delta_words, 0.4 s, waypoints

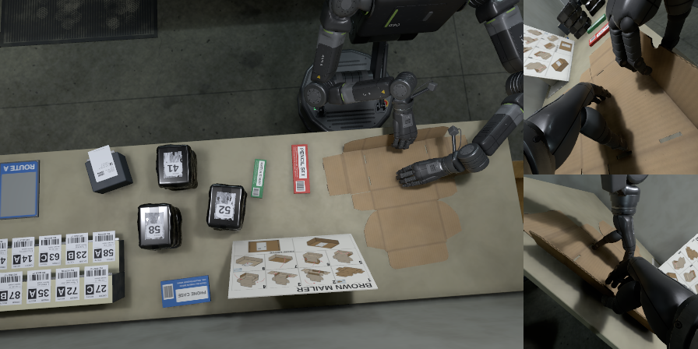R 491 1291 334, 3 99 -15, 28 -15 -95, 22, tips 14 28 124, 21 65 126, 4 65 125, -12 66 122, -28 68 109. L 543 1323 217, 0 100 -2, 98 0 20, 95, tips 15 8 124, 21 -101 125, 4 -104 125, -13 -102 122, -28 -101 104. Base. Camera 1339, 0 99 15, 100 0 0

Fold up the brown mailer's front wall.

R right 3 down 1 tipaway 1 close 1t500500500i500500500m500500500l500500500 L right 2 down 14 away 6 tipaway 2 cw 1 tipright 3 close 15t500500500i500500500m504512503r500500500l500500500 B500500500
